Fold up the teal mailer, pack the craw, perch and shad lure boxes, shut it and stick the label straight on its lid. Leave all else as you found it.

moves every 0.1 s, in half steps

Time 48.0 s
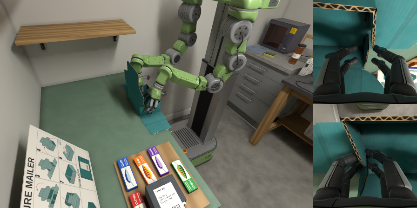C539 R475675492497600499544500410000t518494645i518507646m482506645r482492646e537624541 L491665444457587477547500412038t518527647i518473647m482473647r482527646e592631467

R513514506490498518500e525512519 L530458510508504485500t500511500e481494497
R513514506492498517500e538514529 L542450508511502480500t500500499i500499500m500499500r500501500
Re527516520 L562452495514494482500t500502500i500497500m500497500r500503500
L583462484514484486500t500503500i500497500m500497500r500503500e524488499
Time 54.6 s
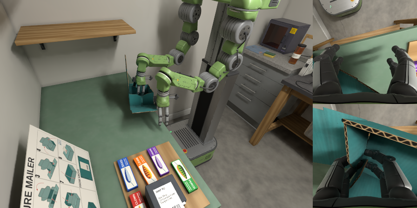C539 R475674492485599493543500410000t518492647i518505644m482504645r482489647e543626545 L513663427498600501518502402122t518570646i518432647m482435648r482567647e580624458

L482494515498478498500t500489500i500511500m500508499r500490500
L484494516500474498500t500491500i500511500m500505499
L489494520500472500500t500493500i500510500m500503499r500491500
L491492520500472502500t500494500i500511500m500503499r500492500
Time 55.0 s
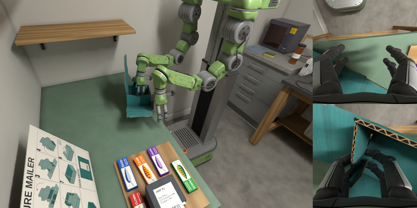C539 R475674492485599493543500410000t519492646i518505644m482504645r482488647e543626545 L510662431500600500534500406096t518557647i518445647m482449647r482557646e578623459

L493484519499476506500t500493500i500505500m500503499r500495500
L494472517495482511500t500492500i500505500m500504500r500493500
L494458513493488519500t500492500i500505500m500504500
L492454515493492523500t500492500i500509500m500505500r500491500
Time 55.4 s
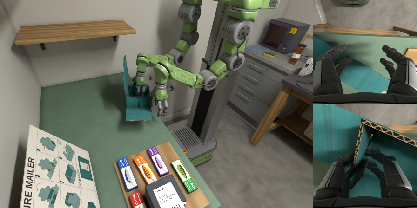C539 R475674492485599493543500410000t518493646i518506644m482504645r482489647e543626545 L508656434491600496546501411079t518548647i518453647m482458647r482548646e581622461

L493460519493492525500t500492500i500511500m500505500r500488500
L489472524500488528500t500492500i500512500m500505500r500488500
L486490530513482533500t500492500i500505500m500505500r500489500
L485506536521480533500t500489500i500505500m500505500r500494500
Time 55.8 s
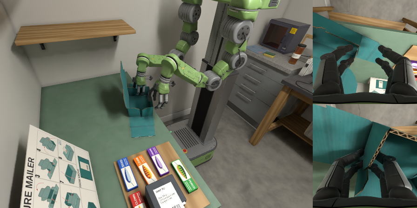C539 R475675492485599493544500410000t518493646i518507645m482505645r482490647e543626545 L505650439471596496553512416057t518538647i518465647m482464647r482535647e588626464

L485516536521480531500t500494500i500505500m500505500r500495500
L487520534518482528500t500495500i500505500m500505500r500495500
L492518527515486522500t500495500i500505500m500506500r500495500
L494512517510492517500t500498500i500502500m500502500r500499500
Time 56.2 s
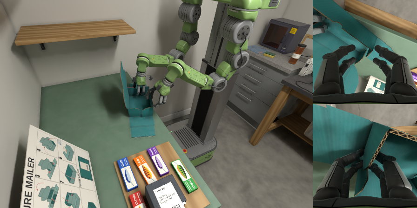C539 R475675492485599493544500410000t518493646i518507645m482505645r482490647e543626545 L502653446452588503559535427043t518529647i518470647m482470647r482529647e598630467

L497508508t500494498i500509498m500509498r500492498
Lt500499500i500501500m500502500r500499500
Lt500494499i500507498m500508498r500493499
Lt500501501i500499501m500499501r500502501
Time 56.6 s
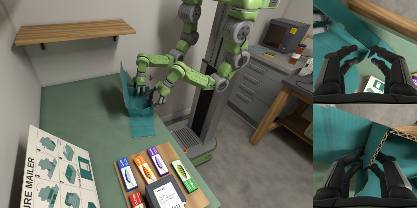C539 R475675492485599493544500410000t518493646i518507645m482505645r482490647e543626545 L501654447449586504558538428032t518524646i518476646m482477646r482524646e600631468

hold
Li500497501m500497501r500503501
L498498498498502498500t500503500i500497500m500497500r500503500
L493496495495510491500r500502500
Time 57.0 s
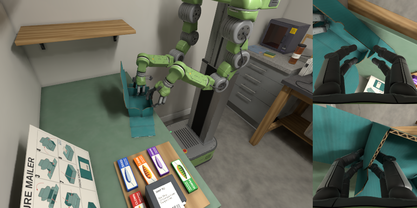C539 R475675492485599493544500410000t518493646i518507645m482505645r482490647e543626545 L501654447450587504558537427039t518527647i518473647m482473647r482527647e599630468

L488492490489520481500
L484488484484530474500
L479486481481536468500
L477484477479542465500
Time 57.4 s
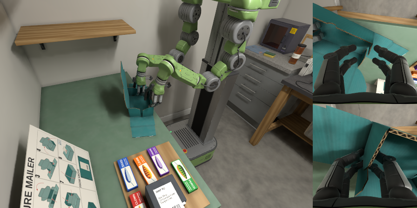C539 R475675492485599493544500410000t518493646i518507645m482505645r482491647e543626545 L497652443470595502544516411040t518528647i518472647m482472647r482528647e585626463

L475492477481544464500
L471512482487544465500
L474536488494538471500
L483552494499522478500
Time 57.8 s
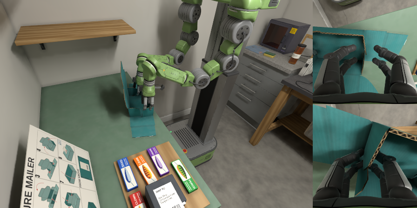C539 R475675492485599493544500410000t518493646i518507645m482505645r482491647e543626545 L492657439494600500517501401040t518528647i518472647m482472647r482528647e567619459

L498556500500508486500
L515544506499500492500
L530528512500494498500
L537512517500488500500
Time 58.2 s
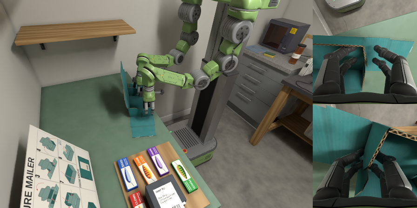C539 R475675492485599493544500410000t518493646i518507645m482506645r482491647e543626545 L496666441500600500518501402040t518528647i518472647m482472647r482528647e567621460

L539504519500482500500
L538500523500480500500
L536500525500480500500
L534500527500478498500
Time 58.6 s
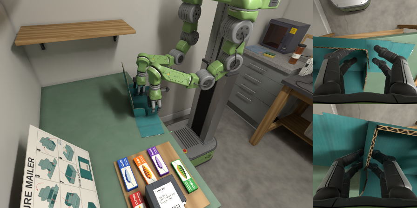C539 R476675492485599493544500410000t518493646i518507645m482506645r482492646e543626545 L504665446499600500533500406040t518528647i518472646m482472647r482528647e576623462

L530500526502480498500
L526502525502482500500
L521502519500486500500
L510500511
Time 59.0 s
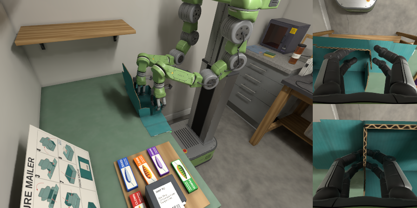C539 R476675492485599493544500410000t517493646i518506645m482506645r482492646e543626545 L510666450500600500544500410040t518528647i518473646m482472647r482528647e582623465

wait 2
L500500500i500499501
Li500498501
L500500498t500495500i500504500m500505500r500496500
L497500494i500505500r500495500
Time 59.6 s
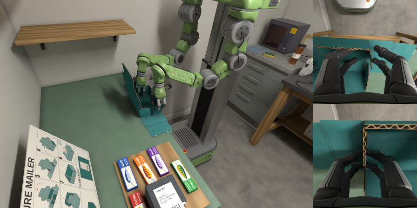C539 R476675492485599493544500410000t517493646i518506645m482506645r482492646e543626545 L509666450500600500544500410039t518527647i518472647m482473647r482527647e582623465

L497500490500502500500t500495500i500506500m500505500r500495500
L496500488500504500500t500495500i500506500m500505500r500495500
L496502488500504500500t500495500i500506500m500505500r500495500
L496500488t500495500i500506500m500505500r500495500
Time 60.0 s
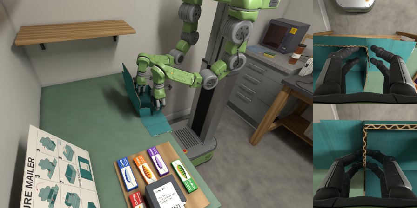C539 R476675492485599493544500410000t517493646i518506645m482506645r482492646e543626545 L509666448500600501542501409024t518520647i518480647m482480647r482521647e581623464

L497500490500502500500t500495500i500505500m500505500r500495500
Lt500499499i500503499m500502499r500498499
Lt500495498i500509497m500508497r500492497
Lt500497500i500503500m500503500r500497500
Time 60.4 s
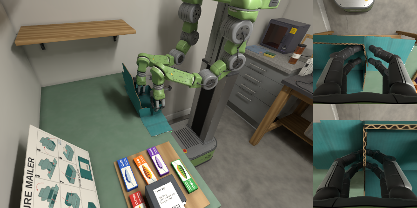C539 R476675492485599493544500410000t517493646i518506645m482506645r482492646e543626545 L508666446500600501541501409014t518516646i518486646m482485646r482516645e580623464

Lt500497501i500503501m500503501r500498501
Lt500498501i500503501m500502501r500498501
Lt500496500i500505500m500504500r500496500
Lt500495500i500505500m500505500r500496500
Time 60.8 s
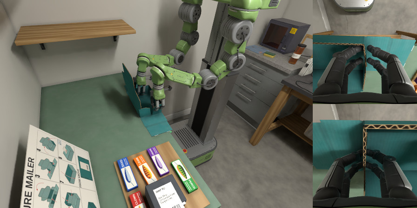C539 R476675492485599493544500410000t517493646i518506645m482506645r482492646e543626545 L508666447500600501541501409005t518511646i518490647m482489646r482512646e581623464

Lt500495500i500502500m500504500r500496500
Lt500496500i500500499m500504500r500501500
Lt500499499i500504498m500502499r500498499
Lt500495497i500512495m500508496r500491496
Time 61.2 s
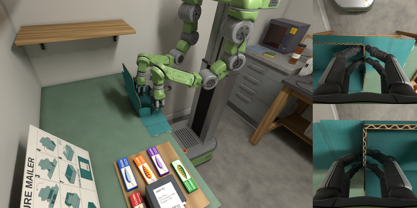C539 R476675492485599493544500410000t517493646i518506645m482506645r482492646e543626545 L508666447500600501541501409001t518507647i518490647m482493646r482511646e581623464

Lt500490494i500519491m500515492r500483492
Lt500488494i500521490m500517491r500481491
R502512502
R502504500 Lr500483492
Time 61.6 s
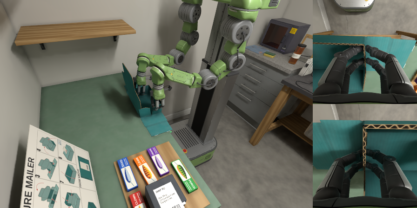C539 R476675492486599493544500410000t517493646i518506645m482506645r482492646e543626545 L508666447500600501541501409000t518506645i518492646m482495645r482509645e580623464

R503502495 L500498502
R505502489500496500500 L503498506500498500500
R508504487 L505498507500496500500
R510504486500496500500 L505498507500496500500
